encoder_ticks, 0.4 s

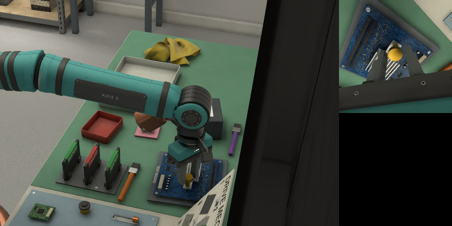R joints -9 20 78 0 82 -136, 854 123 64, 0 -1 -100, -57 -82 1, 33. Camera 1079 -896 1056, -21 77 -60, 96 29 3
1947,2280,2934,2045,2976,497,33

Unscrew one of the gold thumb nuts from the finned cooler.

1948,2281,2933,2049,2977,1107,33
